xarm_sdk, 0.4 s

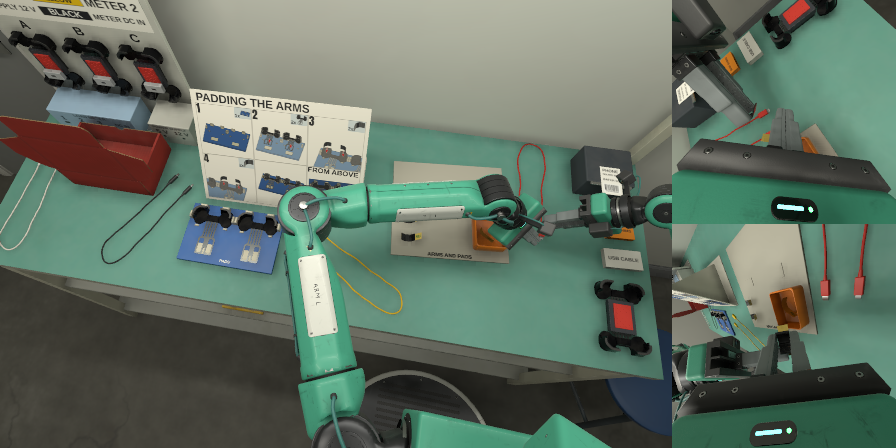R 600 -127 142, 1 71 -70, 0 -70 -71, 17. L 558 -92 125, 0 -67 -74, -73 50 -46, 0. Base. Camera 145 271 996, 38 9 -92, 20 -98 -1
right.set_servo_cartesian([599.6, -126.7, 142.2, -134.8, -0.3, -0.4])
right.set_gripper_position(130)
left.set_servo_cartesian([557.7, -92.5, 125.4, -148.1, -29.5, -141.7])
left.set_gripper_position(0)
base.move(0.0, 0.0, 0.0)

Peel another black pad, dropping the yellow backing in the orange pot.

right.set_servo_cartesian([599.7, -126.7, 142.1, -134.8, -0.3, -0.4])
right.set_gripper_position(123)
left.set_servo_cartesian([573.3, -57.8, 101.1, -162.4, -24.6, -127.7])
base.move(0.1, 0.1, 0.0)
